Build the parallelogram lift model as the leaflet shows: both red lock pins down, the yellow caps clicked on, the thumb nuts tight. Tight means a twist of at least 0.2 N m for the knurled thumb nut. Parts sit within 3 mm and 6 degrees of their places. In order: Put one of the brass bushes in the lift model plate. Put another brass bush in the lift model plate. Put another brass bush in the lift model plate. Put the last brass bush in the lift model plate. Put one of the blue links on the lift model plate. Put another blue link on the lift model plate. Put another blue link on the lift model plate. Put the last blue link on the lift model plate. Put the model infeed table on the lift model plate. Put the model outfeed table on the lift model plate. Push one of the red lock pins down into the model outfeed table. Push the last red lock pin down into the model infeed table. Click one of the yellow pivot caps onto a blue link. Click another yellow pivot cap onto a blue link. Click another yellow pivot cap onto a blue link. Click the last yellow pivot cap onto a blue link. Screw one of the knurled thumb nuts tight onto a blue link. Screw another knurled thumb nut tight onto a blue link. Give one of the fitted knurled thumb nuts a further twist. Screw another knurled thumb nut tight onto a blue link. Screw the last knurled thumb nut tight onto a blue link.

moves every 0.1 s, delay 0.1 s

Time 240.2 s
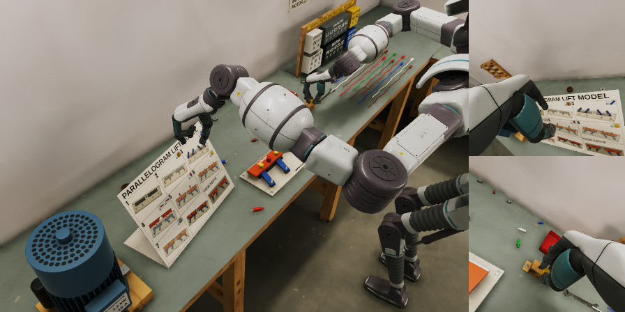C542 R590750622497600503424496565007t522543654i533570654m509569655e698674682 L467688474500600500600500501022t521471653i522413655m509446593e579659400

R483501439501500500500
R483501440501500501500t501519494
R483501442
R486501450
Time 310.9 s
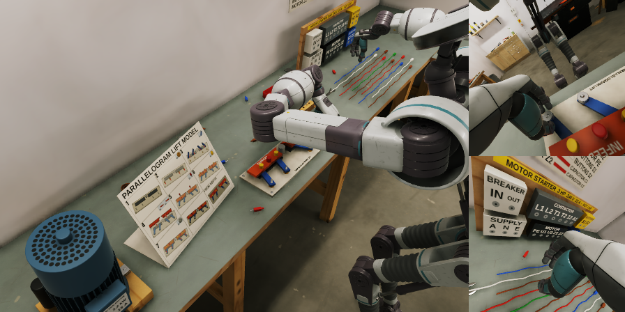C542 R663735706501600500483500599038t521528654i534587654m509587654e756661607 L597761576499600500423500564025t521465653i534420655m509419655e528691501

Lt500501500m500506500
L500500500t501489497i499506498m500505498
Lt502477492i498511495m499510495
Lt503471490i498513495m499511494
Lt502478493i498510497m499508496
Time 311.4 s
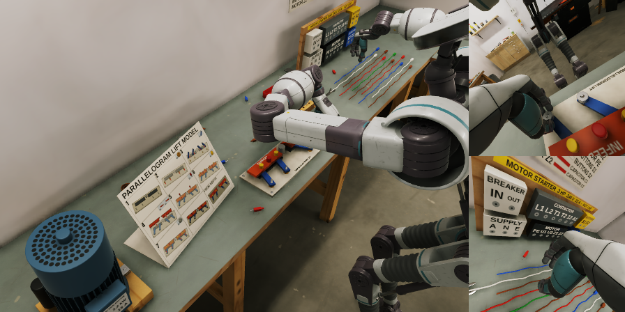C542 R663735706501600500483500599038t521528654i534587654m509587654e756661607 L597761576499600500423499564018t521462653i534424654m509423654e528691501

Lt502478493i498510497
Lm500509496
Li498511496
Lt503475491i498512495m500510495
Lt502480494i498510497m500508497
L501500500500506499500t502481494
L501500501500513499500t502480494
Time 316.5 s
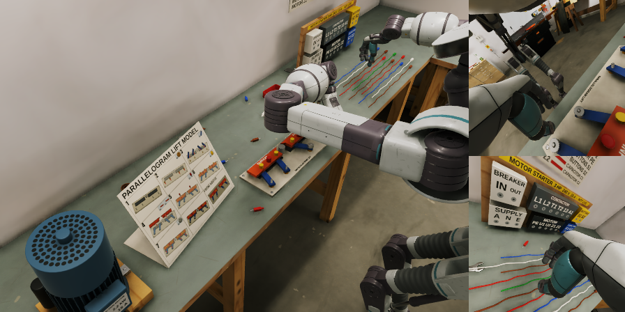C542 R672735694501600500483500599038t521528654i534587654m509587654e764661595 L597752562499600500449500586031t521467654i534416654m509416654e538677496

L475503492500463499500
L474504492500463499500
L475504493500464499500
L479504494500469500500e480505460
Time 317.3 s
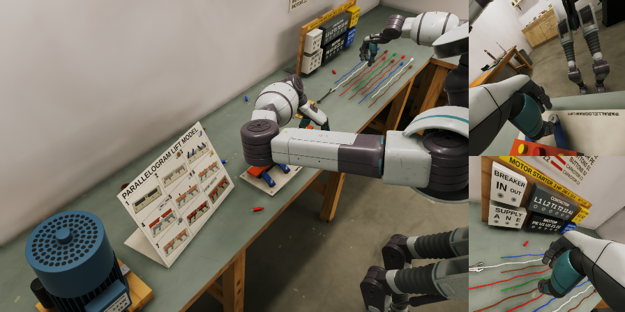C542 R672735694501600500483500599038t521528654i534587654m509587654e764660595 L581756557500600500402500519031t521468654i534416654m509416654e519683465

L499506500
hold
hold
hold
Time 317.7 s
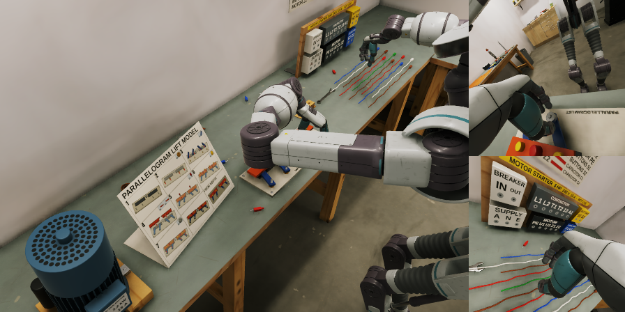C542 R672735694501600500483500599038t521528654i534587654m509587654e764660595 L580758557500600500402500518031t521468654i534416654m509416654e519685464

L501503499
L502506498
L501508498
L500507499
L500506500
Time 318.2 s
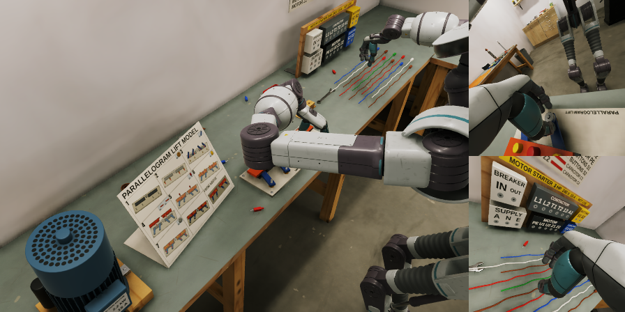C542 R672735694501600500483500599038t521528654i534587654m509587654e764660595 L581760557500600500402500519031t521468654i534416654m509416654e519686464

L500505500
hold
Lt500496500i500501500m500501500
Lt500493500i500505500m500505500
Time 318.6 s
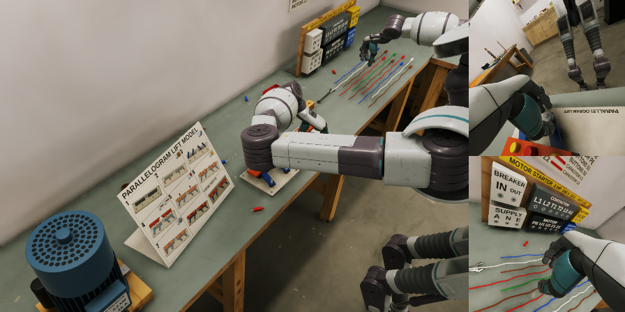C542 R672735694501600500483500599038t521528654i534587654m509587654e764660595 L581761557500600500402500519031t521467653i534416654m509416654e520687463

hold
Lt500493499i500505500m500505500
Li500505500m500505500
L501502500t501492498i499502499m500502499
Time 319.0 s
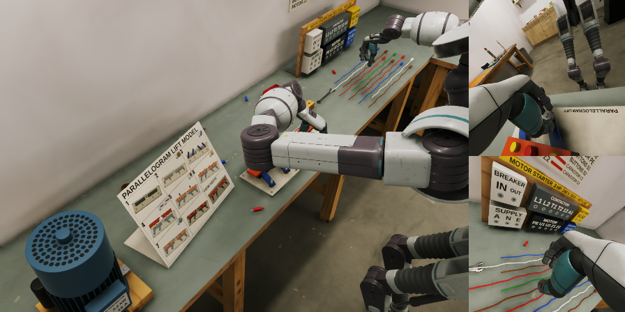C542 R672735694501600500483500599038t521528654i534587654m509587654e764660595 L580761557500600500402499519022t521463654i534421655m509421654e520687464

Lt502480493i498508497m499508496
Lt504468488i498512495m499512494
Li498513495m499513494
Lt504467487i498514495m499514494
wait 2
L502501500500509500500t504469488m500512495
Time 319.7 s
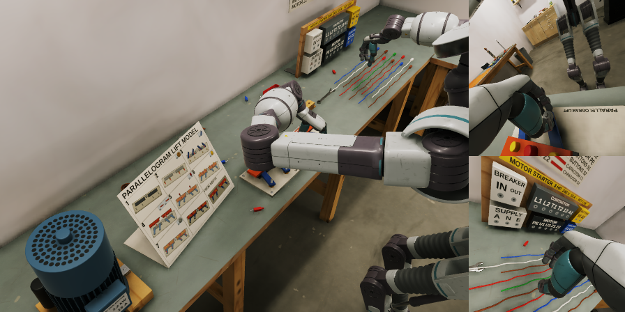C542 R672735694501600500483500599038t521528654i534587654m509587654e764660595 L580761557499600500402499519016t521460653i533424654m508423653e520687464

L502501500500521500500e508497521
L502501500499533500500t503471489i498512496
L502501500499541500500e518493538
L502501499499546500500t498473490m500509496
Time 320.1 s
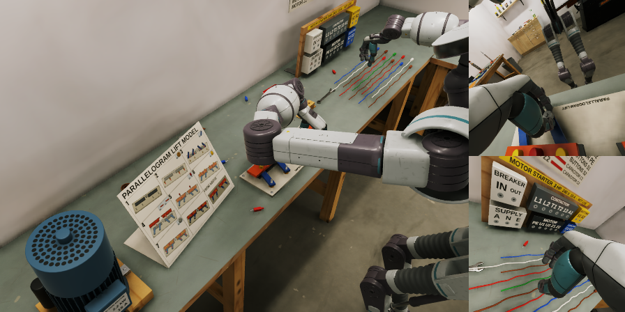C542 R672735694502600500483500599038t521528654i534587654m509587654e765661595 L580761557500600501410499543015t525460653i533423654m508425653e523686471

L501501498499545500500t494474490e520490536
L501500497499539501500t489475490m501505497
L500500497499530501500t486476491
L499500497499518501500t486476491m501502499
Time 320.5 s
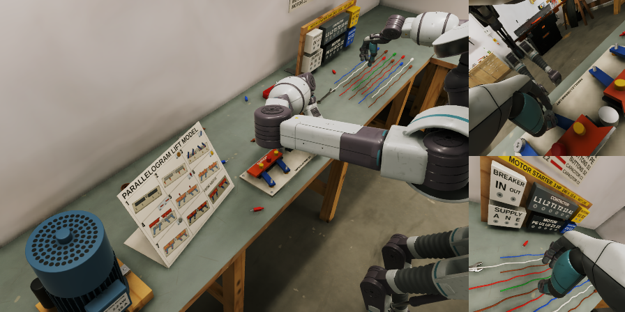C542 R672735695501600500483500599038t521528654i534587654m509587654e765660595 L581761558500600501449499586013t532458652i533421654m507429652e530683484

hold
Lt484477491m501500500
hold
L497499496t494484495i499512497
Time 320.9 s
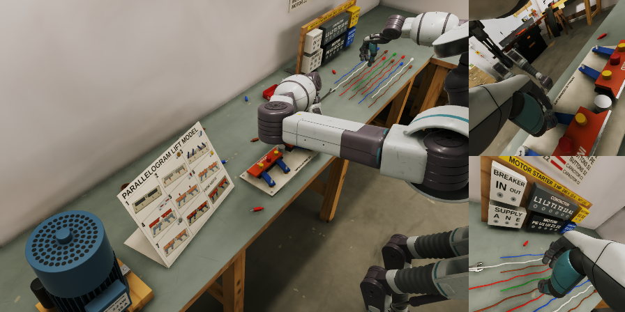C542 R672735694501600500483500599038t521528654i534587654m509587654e764660595 L581761558500600501462499593013t532458652i533420654m507430652e532682487

L497494496t495494499i500504499
L498487496t500501500i500499500m500499500e497490499
L498479497e496485499
L499476498e496485499
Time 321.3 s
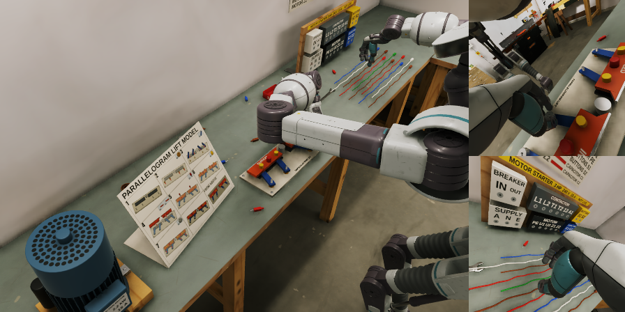C542 R672735694501600500483500599038t521528654i534587654m509587654e764660595 L581758557500600500463500593014t531459653i534421654m507428653e532681487

L500481499t498503500m500497500
L500488501t494503501i500501500m501494502
L500494501t492503501m501494502
Lt493502500m501496502
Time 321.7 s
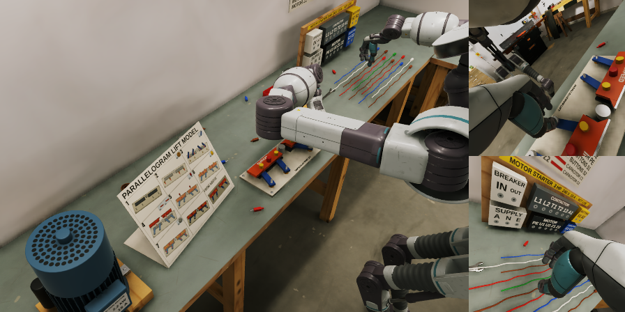C542 R672735694501600500483500599038t521528654i534587654m509587654e764661595 L581751557499600500463500593019t528462653i534420654m508425653e530676487

Lt496501500i500501500m501498501
Lm501498501
Lt499500500
Lt499500500 B502496500
B506489501
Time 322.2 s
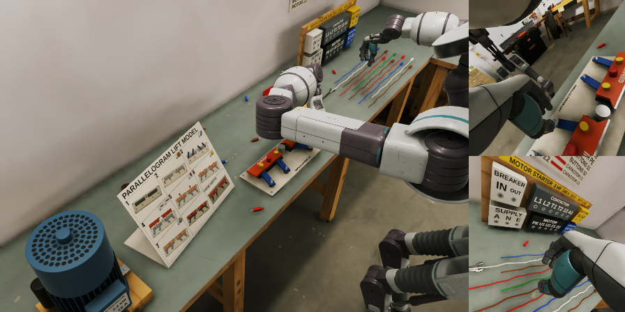C542 R672735694501600500483500599038t521528654i534587654m509587654e764661595 L581751557499600500463500593021t522463653i534421654m509421655e530676487

B511480501
B515473502
B517469502
B518467502
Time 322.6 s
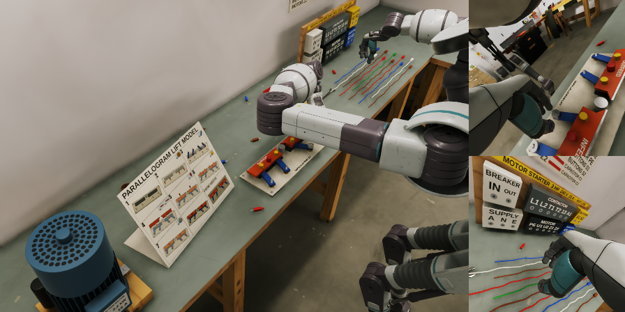C542 R673735702501600501483500598038t521528654i534587654m509587654e766661604 L582751564499600500463499593022t522463653i534421654m509421655e532676494

B518467502
B517470502
B514475501
B510482501
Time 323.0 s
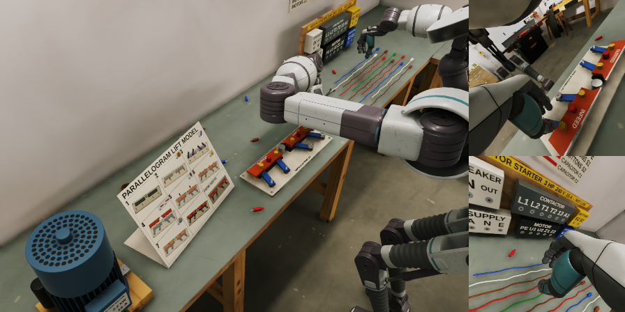C542 R674735717501600500482500598038t521528654i534587654m509587654e768661619 L585751579499600500463500593022t522463653i534421654m509421655e535676508

B505490501
hold
hold
hold
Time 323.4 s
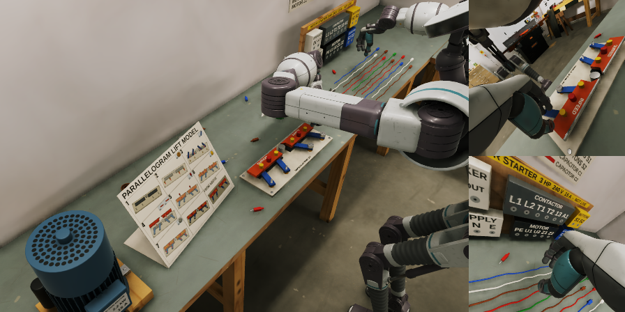C542 R675736723501600500482500598038t521528654i534587654m509587654e769661625 L586751585499600500462500593022t522463653i534421654m509421655e536676514

hold
hold
hold
hold
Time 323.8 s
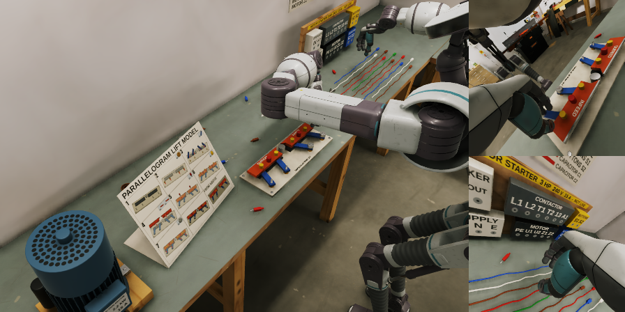C542 R675735723501600500482500598038t521528654i534587654m509587654e769661625 L585751584499600500462500593022t522463653i534421654m509421655e536676513

hold
hold
hold
L500496500
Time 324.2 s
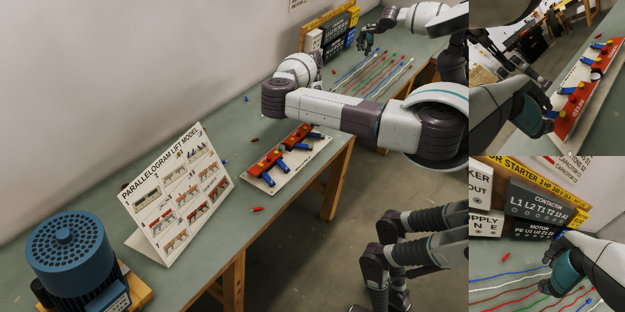C542 R675735723501600500482500598038t521528654i534587654m509587654e769661625 L585751584499600500462500593022t522463653i534421654m509421655e536676514

L500492500
L500490500
L500492500
hold
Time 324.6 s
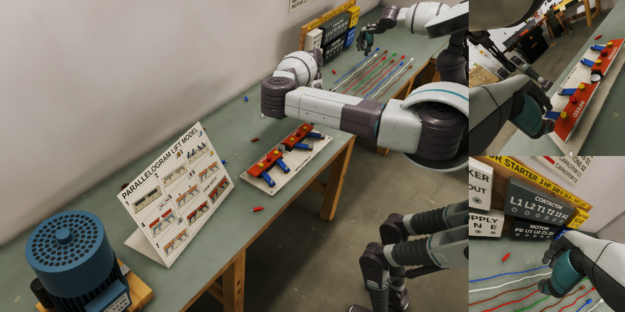C542 R675735723501600500482500598038t521528654i534587654m509587654e769661625 L585749584499600500462500593022t522463653i534421654m509421655e536675513

L500499500
hold
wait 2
Lt500505501i500492502m500504497
Lt499520503i497476504m498518482
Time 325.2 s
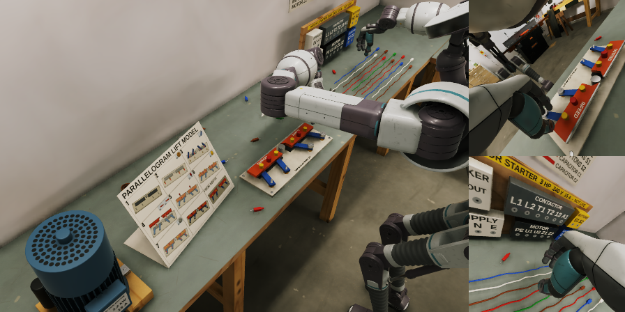C542 R675735723501600500482500598038t521528654i534587654m509587654e769661625 L585747584499600500462500593022t522463653i534421654m509421655e535674513

Lt500536502i496461502m498522462
Lt500541498i492461497m500519450
Lt501532495i493473494m501507459
Lt500518496i492487496m501500479
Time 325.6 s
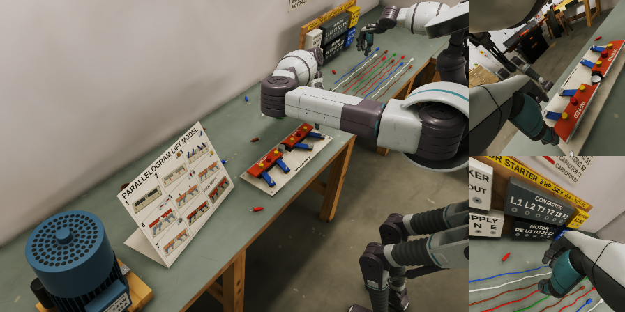C542 R675735723501600500482500598038t521528654i534587654m509587654e769661625 L585747584499600500462500593062t521496656i529383657m507445616e535674513

Lm501500491
Lm500500497
hold
hold
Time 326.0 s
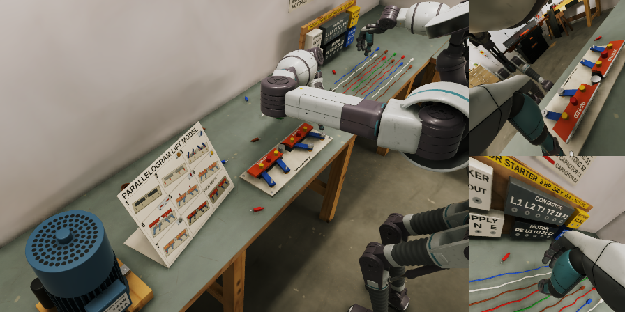C542 R675735723501600500482500598038t521528654i534587654m509587654e769661625 L585747584499600500462500593085t521514652i522371653m508446594e535674513

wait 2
L495500500500495500500t500497501i500510502
L489500500500489500500t500494501i500514502
L480500499500481500500t500491501i500515501e489501483
L473501498500475500500t500490501i500512501e485501475
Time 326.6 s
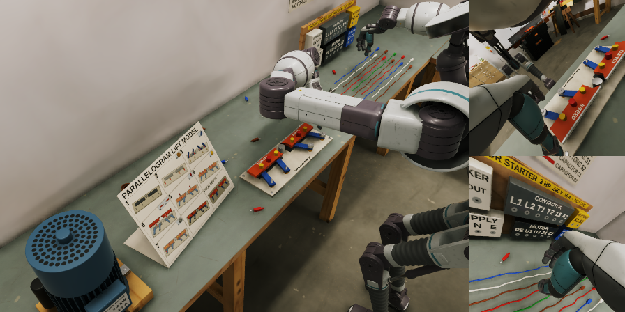C542 R675735723501600500482500598038t521528654i534587654m509587654e769661625 L583747584499600500453500588075t521509653i522382654m508446593e534675512

L467501498501469500500t500489500i500511500e482503469
L465501498501465499500t500489500i500511500e481505464
L464501498501464499500t500489500i500511500e482505463
L463501498500464500500t500490500i500511500e483504461
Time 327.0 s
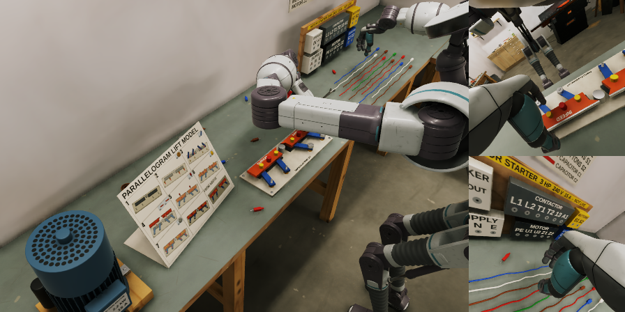C542 R675735723501600500482500598038t521528654i534587654m509587654e769661625 L569748583499600500419500558054t521496653i522396654m508446593e527676500

L463501498500464500500t500489500i500511500e484503460
L463501498501464500500t500490500i500510500e485502459
L463500498501464500500t500490500i500505500e487501458
L463500497501464500500t500490500i500504500e488501458
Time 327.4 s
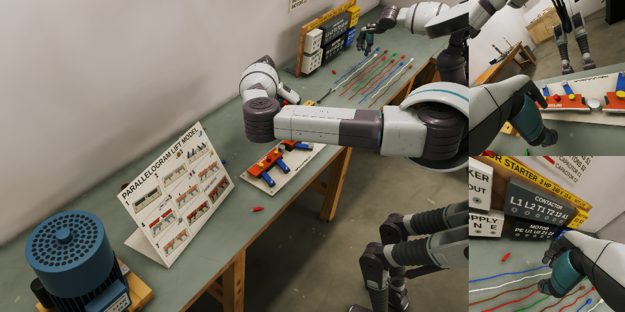C542 R675735723501600500482500598038t521528654i534587654m509587654e769661625 L554748583499600499401499510036t521483653i522409655m508446593e521677484

L463501498501464500500t500495500i500501500e490501459
L464502498501464500500t501493499i502512498m500500498e491499460
L464501498501464500500t500501500i500501500m501500500e492495461
L464501497501464500500t500498500e493493463
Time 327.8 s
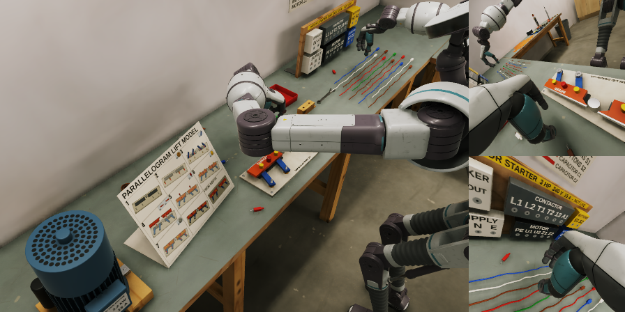C542 R675735723501600500482500598038t521528654i534587654m509587654e769660625 L539749582499600499409499459024t522475653i523415654m508446592e517677469

L463501498502464500500t500495500i500502500m500500501
L463500498502463501500t501482496i502517496m500500497
L463501498501463501500t500498500i500499500m499500500e497490470
L464500498501464501500m500500501e497484476
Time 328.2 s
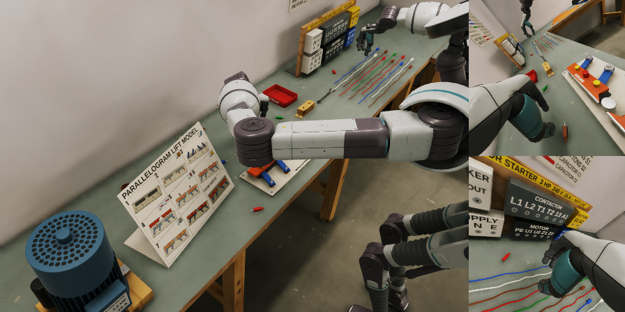C542 R675735723501600500482500598038t521528654i534587654m509587654e769661625 L525749581500600499437499423016t522469653i523419654m509446592e514674455

L464501498501464500500e498483480
L465502498501464501500e498481486
L465501498501465501500e498481492
L466501499500466501500
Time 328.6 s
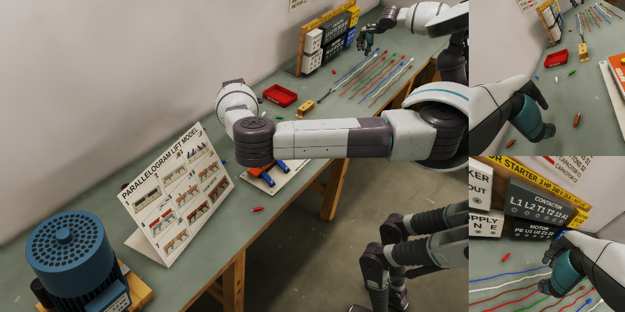C542 R675735723501600500482500598038t521528654i534587654m509587654e769660625 L508750581500600499490499400022t521472653i522412654m509446593e513668447

L465500499500465501500
L464500499500464501500
L463501498500464502500
L463502499500464502500e500501511
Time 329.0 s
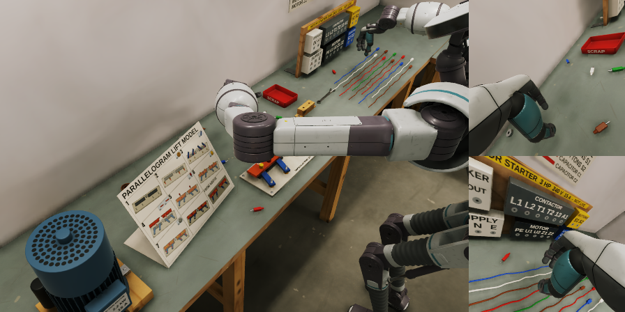C542 R675735723501600500482500598038t521528654i534587654m509587654e769661625 L493750580501600499540499408022t521472653i522412654m509446593e513663446

L464501499500463502500e501502514
L464501499500463502500e501503520
L463501499499463502500e502504524
L464503499499464501500e502505530
